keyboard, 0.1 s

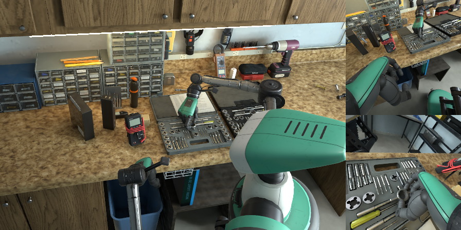R 170 1051 1123, 18 98 -11, -53 0 -85, 17, tips 17 24 107, 17 68 108, 6 45 63, -10 42 56, -22 41 51. L 15 928 716, 44 89 11, 24 0 -97, 12, tips 18 -28 106, 17 -66 108, 6 -44 74, -10 -40 66, -21 -39 59. Base. Camera 1070, 5 66 75, 100 -8 0

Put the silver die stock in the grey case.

R> x3 thumb 1 -2 0 index -1 4 1
